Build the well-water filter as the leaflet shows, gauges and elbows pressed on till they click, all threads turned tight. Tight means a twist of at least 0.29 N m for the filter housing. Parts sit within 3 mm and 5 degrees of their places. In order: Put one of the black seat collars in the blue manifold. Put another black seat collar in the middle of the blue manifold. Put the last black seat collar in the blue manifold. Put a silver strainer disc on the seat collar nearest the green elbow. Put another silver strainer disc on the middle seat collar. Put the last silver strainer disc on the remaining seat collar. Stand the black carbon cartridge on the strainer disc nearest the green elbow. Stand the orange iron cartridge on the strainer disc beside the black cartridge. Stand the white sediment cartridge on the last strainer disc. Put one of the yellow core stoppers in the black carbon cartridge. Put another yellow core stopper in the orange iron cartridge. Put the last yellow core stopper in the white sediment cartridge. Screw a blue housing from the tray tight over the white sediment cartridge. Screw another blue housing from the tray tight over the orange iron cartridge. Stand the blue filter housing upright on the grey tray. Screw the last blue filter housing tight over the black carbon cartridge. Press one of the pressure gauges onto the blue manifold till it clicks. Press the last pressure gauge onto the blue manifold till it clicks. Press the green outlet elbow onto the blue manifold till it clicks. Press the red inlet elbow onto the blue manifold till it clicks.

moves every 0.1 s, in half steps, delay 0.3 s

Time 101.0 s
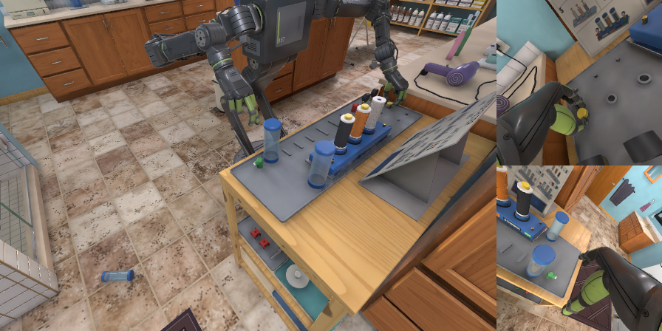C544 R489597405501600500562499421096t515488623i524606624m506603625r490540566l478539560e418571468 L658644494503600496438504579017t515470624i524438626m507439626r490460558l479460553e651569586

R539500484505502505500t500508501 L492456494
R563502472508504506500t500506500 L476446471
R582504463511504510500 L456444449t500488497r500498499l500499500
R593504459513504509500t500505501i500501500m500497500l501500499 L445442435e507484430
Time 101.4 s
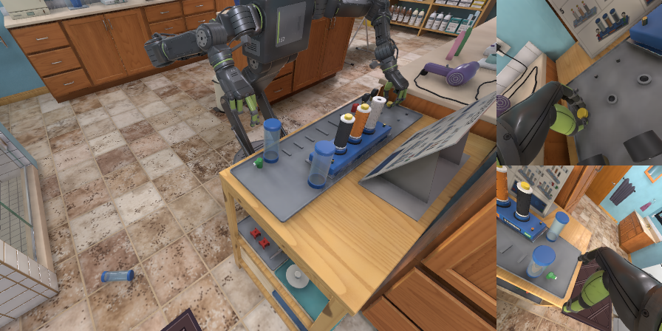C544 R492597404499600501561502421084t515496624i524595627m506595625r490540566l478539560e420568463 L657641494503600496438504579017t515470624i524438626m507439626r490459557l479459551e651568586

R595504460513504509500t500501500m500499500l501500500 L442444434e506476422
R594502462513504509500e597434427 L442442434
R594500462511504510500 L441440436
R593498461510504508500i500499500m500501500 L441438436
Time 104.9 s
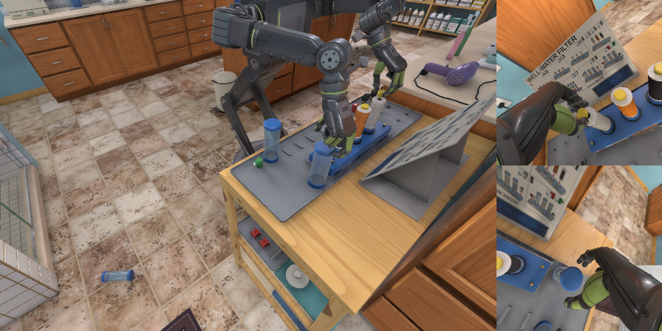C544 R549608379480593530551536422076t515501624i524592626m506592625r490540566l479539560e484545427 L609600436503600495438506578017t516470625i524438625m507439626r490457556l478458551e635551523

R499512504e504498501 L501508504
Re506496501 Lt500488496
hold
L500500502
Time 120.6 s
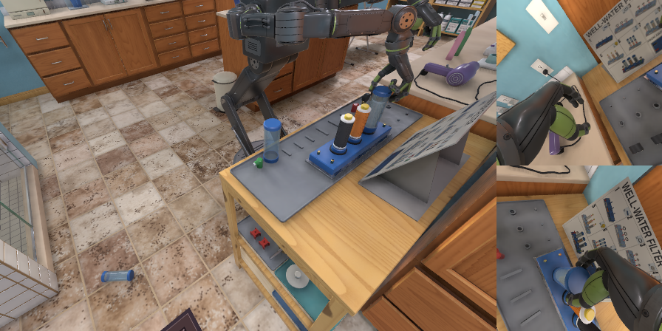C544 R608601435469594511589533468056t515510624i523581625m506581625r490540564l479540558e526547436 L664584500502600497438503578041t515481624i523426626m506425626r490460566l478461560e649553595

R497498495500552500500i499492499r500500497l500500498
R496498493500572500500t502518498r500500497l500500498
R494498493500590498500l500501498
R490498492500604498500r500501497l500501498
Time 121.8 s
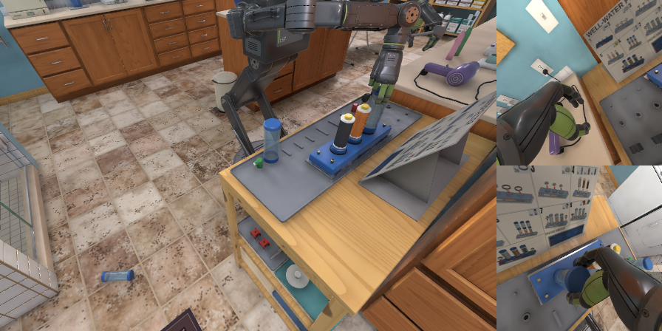C544 R607601435518595527447532422054t515511624i524579625m506580625r490541557l478542551e535542444 L665585500502600497438503578041t515481624i523426626m506425626r490460566l478461560e649553595

R490496509501610498500
R492496510501612498500
R495496512500612498500
R495496512499610496500
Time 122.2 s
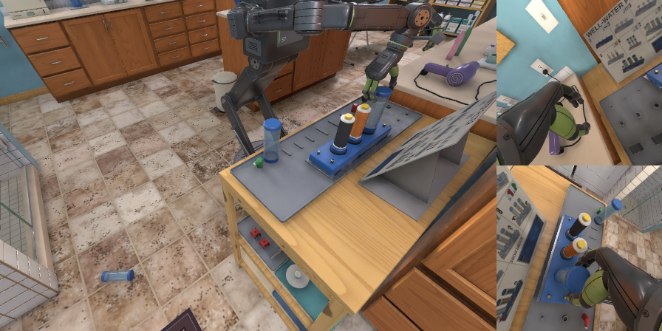C544 R607601436532595500405532498054t515510624i524579625m506580625r490542556l478542551e542545448 L665585500502600497438503578041t515481624i523426626m506425626r490460566l478461560e649553595

R499496511501610496500
R500496510501610496500
R502496510499610496500
R502496508499610494500
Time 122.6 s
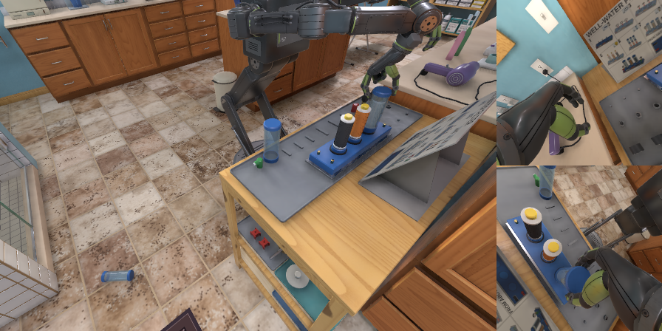C544 R607602436521595476435532569054t515510624i524579625m506580625r490542556l478542551e545549451 L665585499502600497438503578041t515481624i523426626m506425626r490460566l478461560e649553595

R504496507499610494500e472492472
R505496505499612496500t503518498r500501499
R507498502499612496500
R506498501497610497500
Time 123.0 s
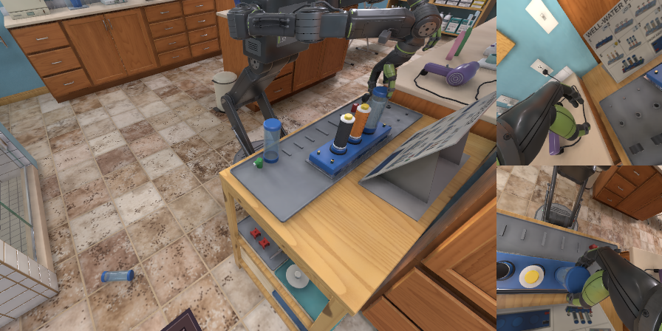C544 R607602436496595468508532594054t515510624i524579625m506580625r490542556l478542551e540549446 L664584499502600497438503578041t515481624i523426626m506425626r490460566l478461560e649553595

R505498497497610497500
R503498495497610497500
R503498495497596497500
R501498496498578499500
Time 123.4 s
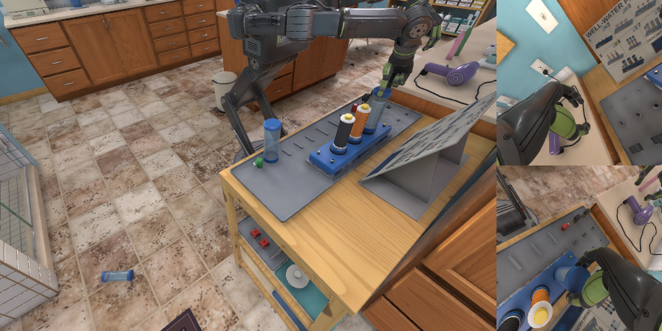C544 R608602436475594478569533564054t516510624i524579625m506580625r490543556l478542551e532546441 L664584500502600497438503578041t515481624i523426626m506425626r490460566l478461560e649553595

R500496498500556498500e495472503
R500498500500536500500e502454518
R500496498498526500500e515430537
R499496496498516500500e514446534
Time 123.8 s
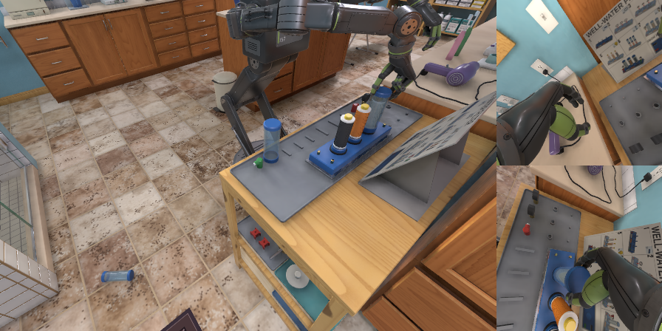C544 R608602436468595497594532510054t516510624i524579625m506580625r490543556l478542551e527540439 L664585500502600497438503578041t515481624i523426626m506425626r490460566l478461560e649553595

hold
Rt500518498
hold
Rt500514499i499495500m500495499
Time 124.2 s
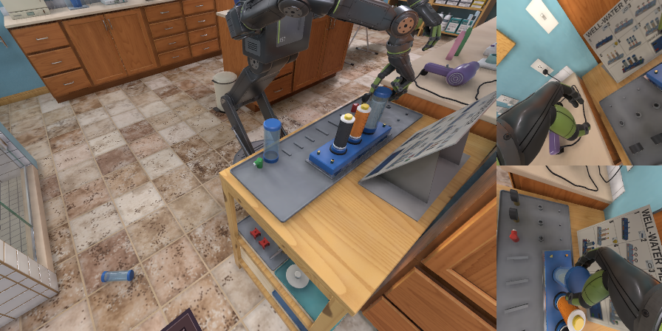C544 R608602436467594500594533501054t517510624i524579625m506580625r490543556l478542551e529530444 L665584500502600497438503578041t515481624i523426626m506425626r490460566l478461560e649553595

R500496498498500500500t500505500i500498500m500498500
R500496498498502500500t500499500i500501500m500501500
Rt500497500i500503500m500503500
R498494499t500496500i500505500m500505500
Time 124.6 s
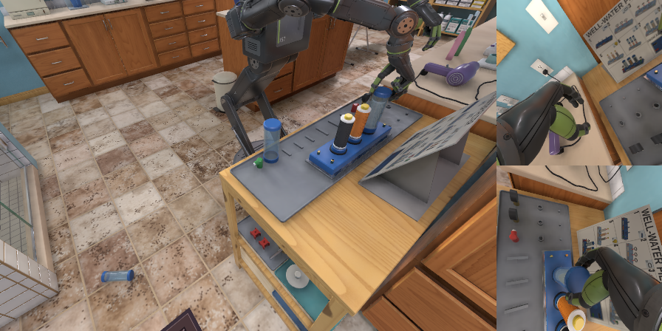C544 R609602436467595499595533501056t517509625i524579625m506580625r490543556l478542551e529529444 L664584500502600497438503578041t515481624i523426626m506425626r490460566l478461560e649553595

R496492501t499493500i500510500m500509500r500498504l500498504
R497486503t498494500r500499504l500499503
R497464503500496500500t498499500m500505500r500498507l501498505
R497444503500490500500l501500503
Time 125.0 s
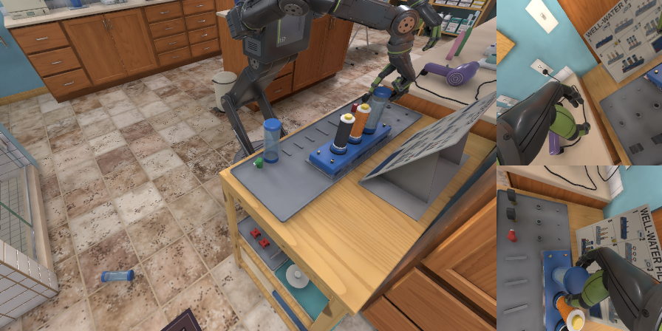C544 R609601436467594499594533500070t517502625i524588626m506587625r490541558l478540553e529529445 L665585500502600497438503578041t515481624i523426626m506425626r490460566l478461560e649553595

R495454503500478500500r500500503l500500503
R495472505500462502500r500500502l500500502
R496488507500440502500t500501500r500500502
R496496507500420502500r500500502l501500501
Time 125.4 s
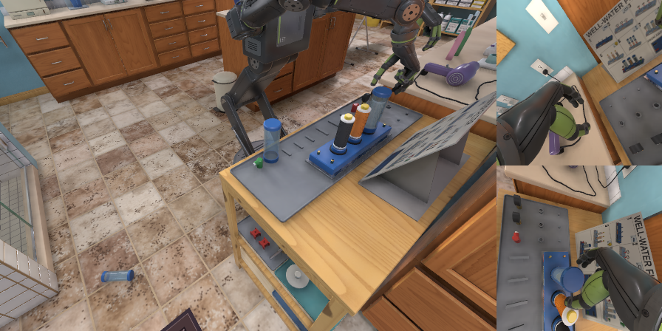C544 R609592436468595496594533508073t515502625i524591625m506590625r490540563l478540557e528526445 L665584500502600497438503578041t515481624i523426626m506425626r490460566l478461560e649553595

R492500508501406504500l501500501
R492498508501398504500r500500501
R490498509500394502500l500499501
R487498507500394502500
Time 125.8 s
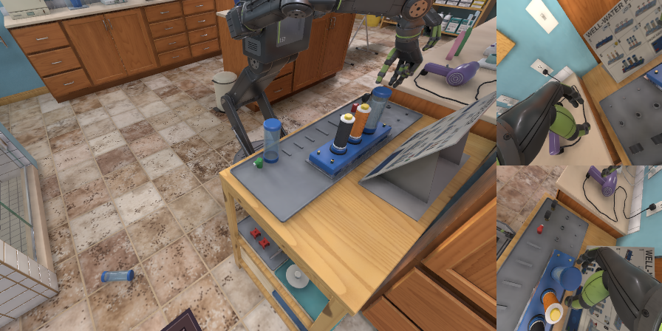C544 R608591437476594477568533566072t515503625i524591625m506590625r490541566l479540559e532533445 L665585500502600497438503578041t515481624i523426626m506425626r490460566l478461560e649553595

R488498503500392502500
R488498501500392502500e541532525
R487500499499394504500
R487500497499394504500
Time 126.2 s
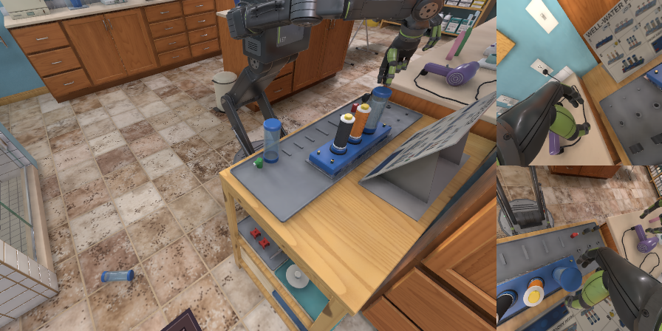C544 R608591437501595467498533594072t515503625i524591625m506590625r490540566l478539559e540539448 L665584500502600497438503578041t515481624i523426626m506425626r490460566l478461560e649553595

R489498497499392502500
R490496494499392502500
R490496494499394502500
R492498492500394502500
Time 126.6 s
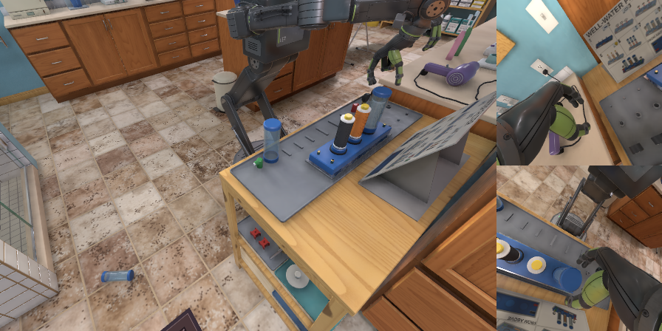C544 R607591437522595476436533570072t515503625i524591625m506590625r490540566l478539559e544542452 L665585500502600497438503578041t515481624i523426626m506425626r490460566l478461560e649553595

R496498491501394504500
R498498490501394504500
R500498492500394502500
R500500492500392502500e476478485
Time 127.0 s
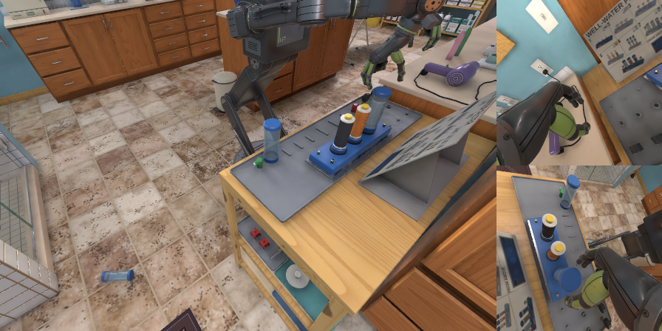C544 R606591436532595500405532501072t515503625i524591625m506590625r490540566l478539559e542539451 L664584500502600497438503578041t515481624i523426626m506425626r490460566l478461560e649553595

R501498494499392502500
R503498495500394502500
R505498497500394502500
R506498499500394502500
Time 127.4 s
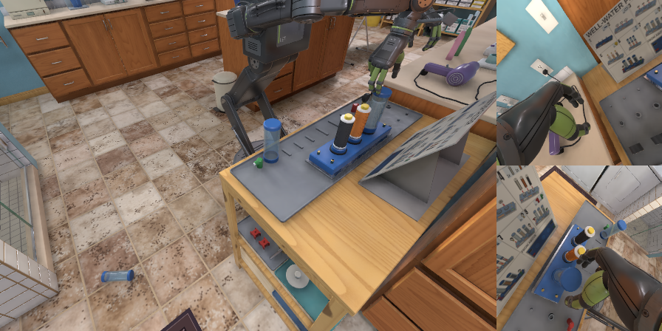C544 R607591435522595523435532431072t515503625i524591625m506590625r490540566l478539559e537535447 L665584500502600497438503578041t515481624i523426626m506425626r490460566l478461560e649553595

R506498501500392502500
R507498502500392502500
R505498505500394502500
R503500505500396502500
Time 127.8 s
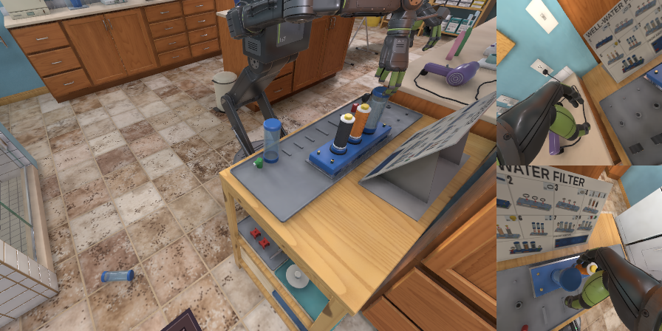C544 R608591435497595532506533406072t515503625i524591625m506590625r490540566l478539559e530535442 L665584500502600497438503578041t515481624i523426626m506425626r490460566l478461560e649553595

R501510506500402502500
R501520506500414500500
R501534506500432500500
R499542504500452500500
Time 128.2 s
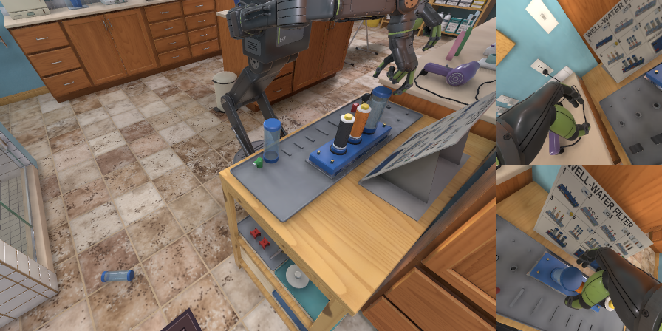C544 R608593435473594519576533444072t515503625i524591625m506590625r490540566l478539559e526539438 L665584500502600497438503578041t515481624i523426626m506425626r490460566l478461560e649553595

R497534503500474500500
R496520501
R496510501
hold
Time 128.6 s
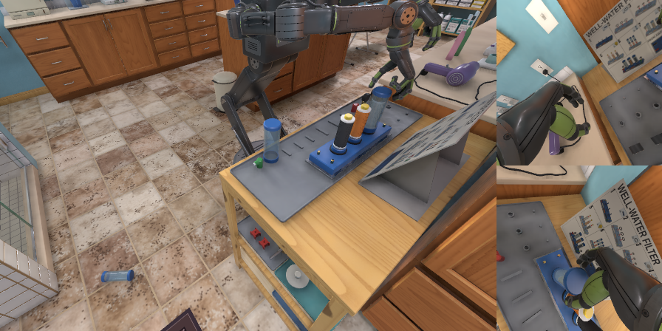C544 R609600436469594510589533469072t515503625i524591625m506590625r490540566l478539559e526546437 L665585500502600497438503578041t515481624i523426626m506425626r490460566l478461560e649553595

hold
hold
Rt500511500i500488500m500488500
R498498500500502500500
Rt500510500i500488500m500488500
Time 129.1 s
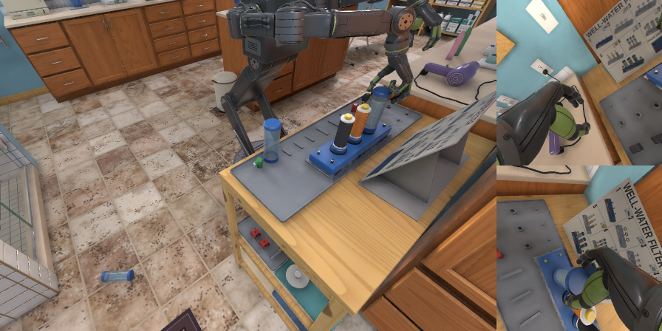C544 R609602436469594510589533469071t515504625i524590625m506590625r490540566l478539559e526547436 L665584500502600497438503578041t515481624i523426626m506425626r490460566l478461560e649553595

Rt500501500i499502500m500502500
Rt500507500i499501500m500500499r500500498l501501498
R496498499502504500500t501514499i499498500m500497499r500500497
R496498499502516500500t501516499i500495500m500495499r500500497l501500497
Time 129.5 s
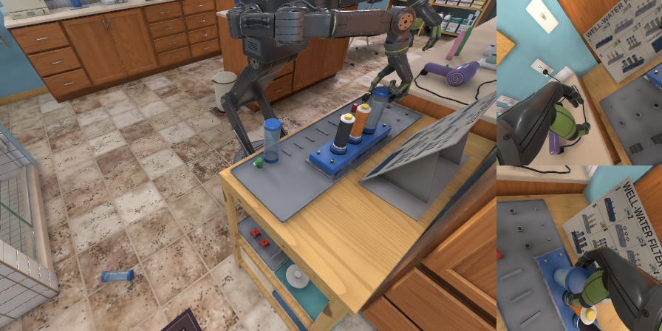C544 R609602436469594510589533468058t515508625i524581626m506581625r490540566l478539559e526547436 L664584500502600497438503578041t515481624i523426626m506425626r490460566l478461560e649553595

R497498497500532498500t501517498i500492499m500491499r500500497l500500498
R497498495498552499500t501517498r500500497l500500498
R494498493500570500500r500500497l500500498
R492498494500590500500r500500497l501501498
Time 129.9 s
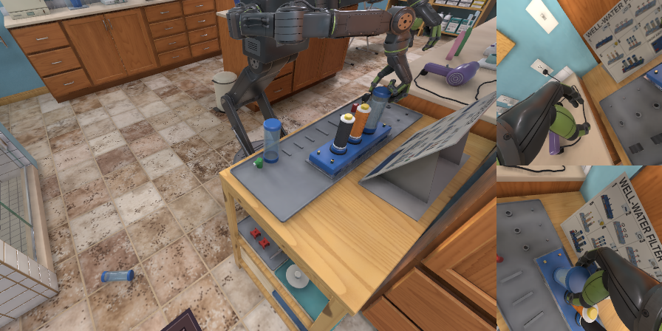C544 R608602436471595515584533458054t515511625i524580626m507581625r490540563l479539556e526546436 L664584500502600497438503578041t515481624i523426626m506425626r490460566l478461560e649553595

R490498492500604498500l501501498
R488498495500610498500r500501497l500501498
R486496495500610498500
R487496497500610498500
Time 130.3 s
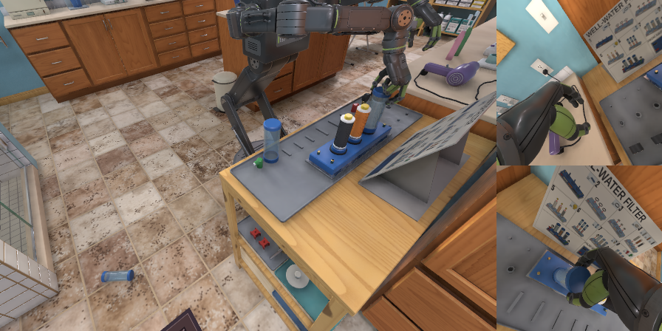C544 R608602435486595529541533415054t515511624i524579625m507580625r490540559l479540554e528543438 L665585500502600497438503578041t515481624i523426626m506425626r490460566l478461560e649553595

R485496499500610498500m499491498r500501499l500501499
R486496501500610498500
R487496505500610498500
R487496507501610498500r499501499l500500499
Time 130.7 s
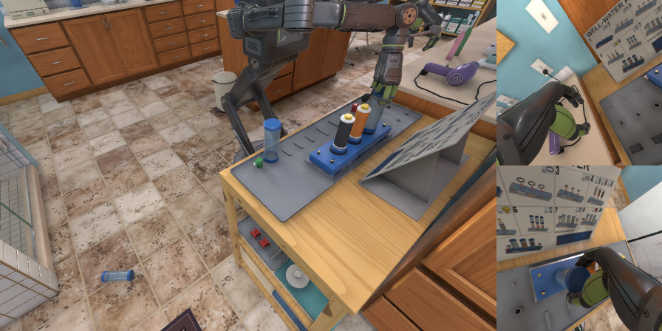C544 R607602435512595530464532412054t516511624i524579625m507580625r490541557l478541552e534542443 L665585500502600497438503578041t515481624i523426626m506425626r490460566l478461560e649553595

R488496509501610498500
R490496511501610498500
R493496512501610496500
R493496512501610496500
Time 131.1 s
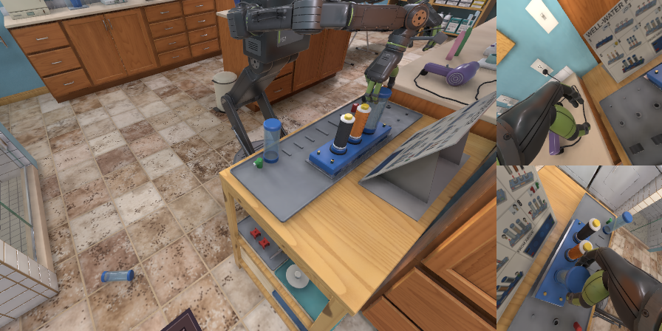C544 R607602435530595510411532468054t516510624i524579625m506580625r490542556l478542551e540544447 L665585500502600497438503578041t515481624i523426626m506425626r490460566l478461560e649553595

R495496514501610496500
R499496513501610496500
R501496512501610494500
R503496512499610494500
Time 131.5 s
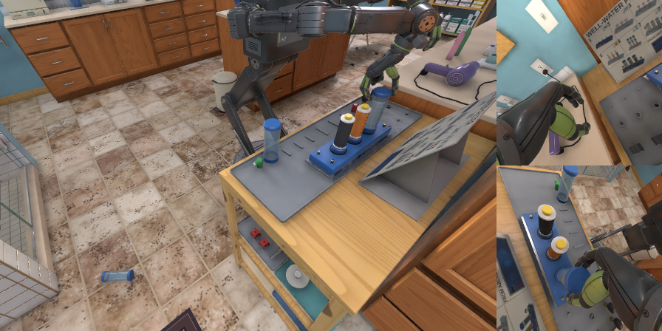C544 R607602436527595484417532545054t516509624i524578625m506579625r489542556l478542551e544548450 L665585499502600497438503578041t515481624i523426626m506425626r490460566l478461560e649553595

R504496509499610494500t500519498i499495500m500494499
R506496507499610494500e474492478
R507496504499610494500
R509496502499610494500
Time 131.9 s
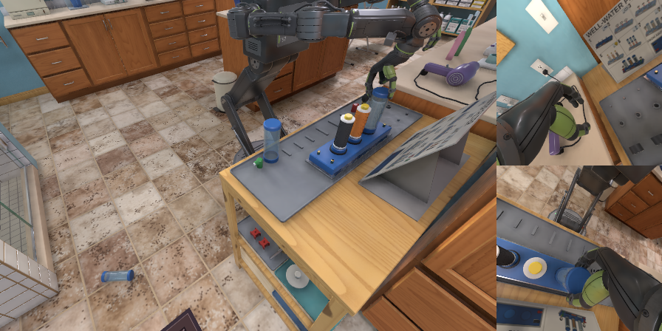C544 R607602436506595468478533592054t514509624i524578625m506579625r489542556l478542551e542549448 L665584499502600497438503578041t515481624i523426626m506425626r490460566l478461560e649553595

R508496500499610494500
R507496496497610495500t503519498m500492499
R505496495497608497500
R503498495497598497500
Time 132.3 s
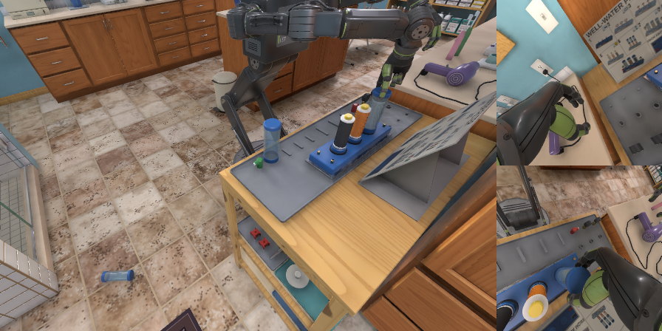C544 R608602437477594476562533571054t514510624i524579626m506580625r489542556l478542551e534547442 L664584500502600497438503578041t515481624i523426626m506425626r490460566l478461560e649553595

R503498495498580499500
R501496496498556499500e499470506
R500498498498536500500e505454519
R500496498498526500500e515434535
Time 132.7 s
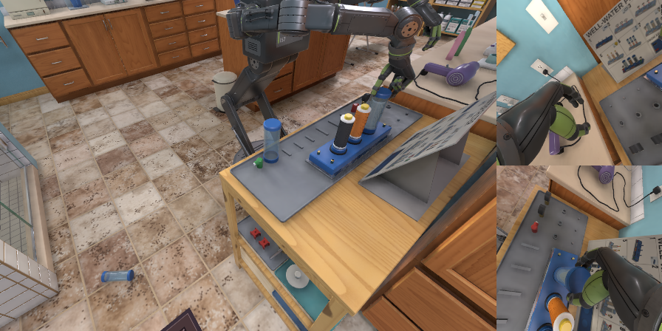C544 R608602436468595495593532517054t515510624i524579626m507580625r489542556l478542551e528541439 L664584500502600497438503578041t515481624i523426626m506425626r490460566l478461560e649553595

R499496496498514500500e516452531
hold
hold
hold
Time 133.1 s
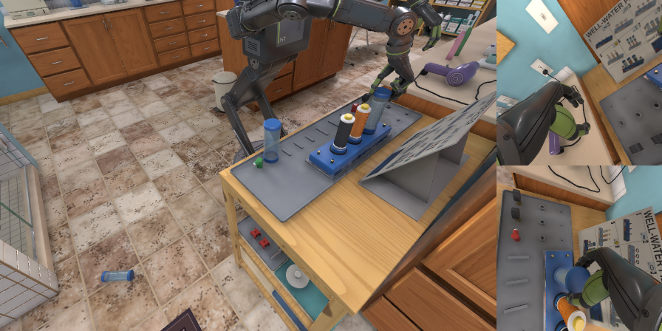C544 R608603436468595499595532502054t516510624i524579626m507580625r489542556l478542551e529530444 L665584500502600497438503578041t515481624i523426626m506425626r490460566l478461560e649553595

R498496499500502502500t500513499i499495499m500495499
Rt499504500i500499500m500498500
R500496498498502500500t500499500i500501500m500501500
R498494499t500497500i500503500m500503500
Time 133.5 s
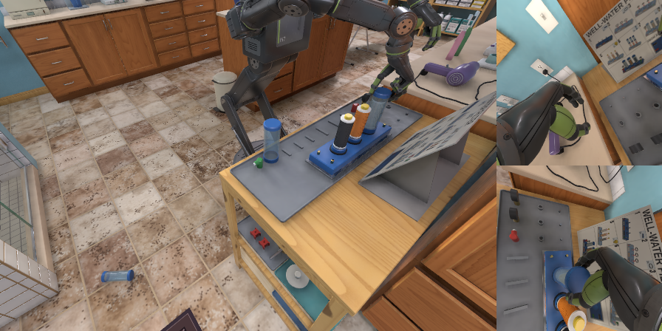C544 R608603436468595500595532501054t516510624i524579626m507580625r489542556l478542551e529529444 L664584500502600497438503578041t515481624i523426626m506425626r490460566l478461560e649553595

R498492499t499496500i500507500m500507500
R498486500t499492500i500511500m500510500r500498503l500499501
R497464505500496502500t499494500i500508500m500507500r500498506l501498505
R496446507500490502500t499499500l501499504
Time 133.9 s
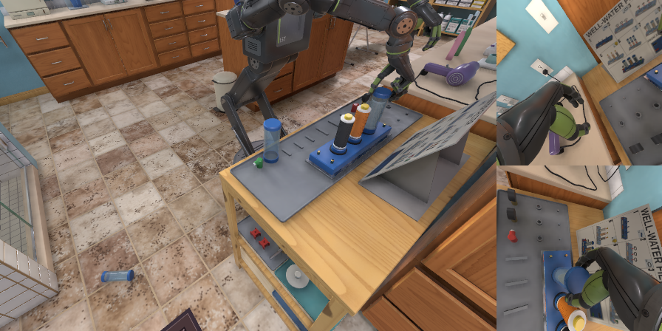C544 R609602436468595499595532500064t516505625i524585626m507585625r489542556l478542551e529528445 L665585500502600497438503578041t515481624i523426626m506425626r490460566l478461560e649553595

R496452507500476500500l501498504
R495472505500462500500r500500502l501498503
R495488505500440502500t500501500r500500502l501499503
R496496507501422504500r500500502
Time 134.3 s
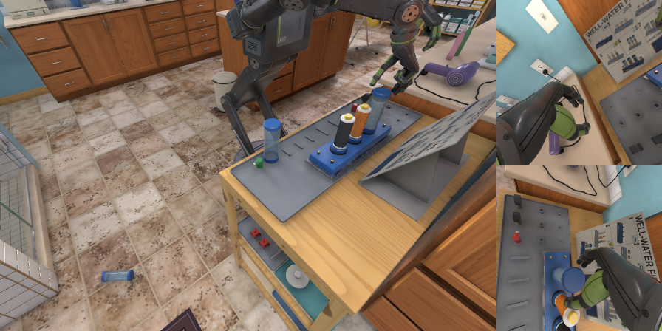C544 R609592437468595495594533513073t515502625i524591626m507590625r490540562l479539556e529526446 L664584500502600497438503578041t515481624i523426626m506425626r490460566l478461560e649553595

R494500510501408504500r500500502
R492500508500398502500r500500502l500501501
R489498507500392502500
R487498505500392502500l500500501
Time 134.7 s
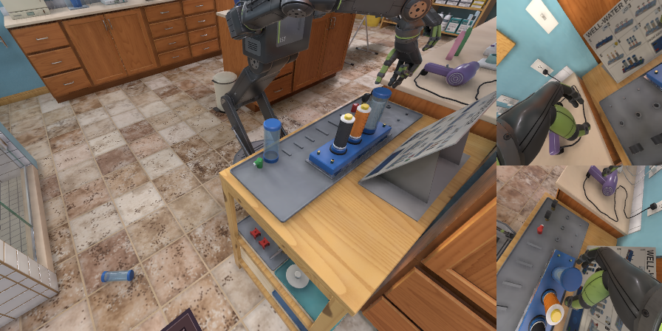C544 R608592437476594477568533565073t515503625i524591626m507590625r490540565l479538558e532533445 L665585500502600497438503578041t515481624i523426626m506425626r490460566l478461560e649553595

R489498505500392502500l500500501
R488498503501392504500e542532529
R487498499499392504500e535528526
R487498497499394502500
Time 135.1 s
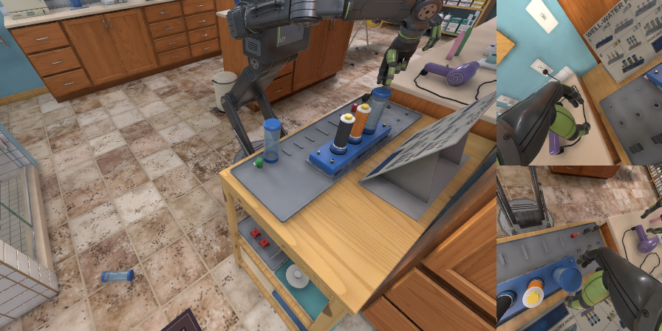C544 R608592438498594467508533594073t515503625i524591626m507590625r490540566l479539559e539539448 L665584500502600497438503578041t515481624i523426626m506425626r490460566l478461560e649553595

R488498495499394502500
R490498494499394502500
R492498494501394504500
R492498492501392504500
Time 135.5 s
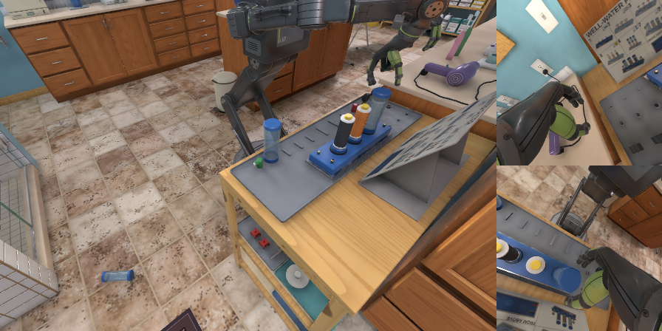C544 R607592437524594478430533563073t515503625i524591626m507590625r490540566l478539560e544542452 L665584500502600497438503578041t515481624i523426626m506425626r490460566l478461560e649553595

R494498493499392502500
R498498490499394502500
R500498492500394502500e481480490
R500498492500394502500e478476487
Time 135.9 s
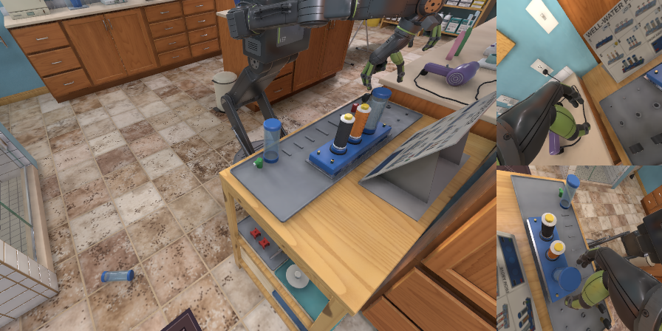C544 R606592436532595499405532501073t515503625i524591626m507590625r490540566l478539560e542539451 L665585500502600497438503578041t515481624i523426626m506425626r490460566l478461560e649553595

R502496493501394504500
R503498495501394504500
R505498497500394502500
R506498499500392502500
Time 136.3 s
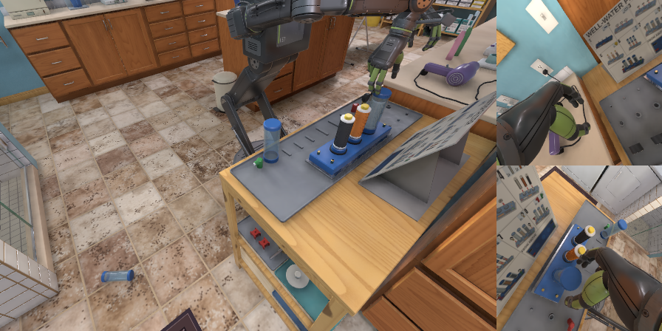C544 R607592435522595523435532432073t515503625i524591626m507590625r490540566l478539560e537535448 L664584500502600497438503578041t515481624i523426626m506425626r490460566l478461560e649553595

R506498501500392502500
R505500503500394502500
R505498505500394502500
R503500505500394502500
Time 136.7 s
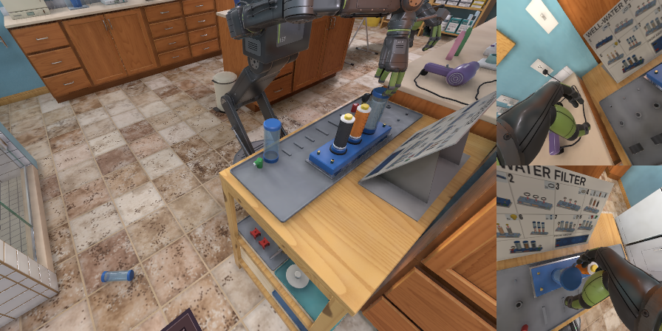C544 R608592435497595532506532406073t515503625i524591626m507590625r490540566l478539560e530535442 L664584500502600497438503578041t515481624i523426626m506425626r490460566l478461560e649553595

R501510506500402502500
R501520506502414500500
R501534506502432500500
R499542504500452500500
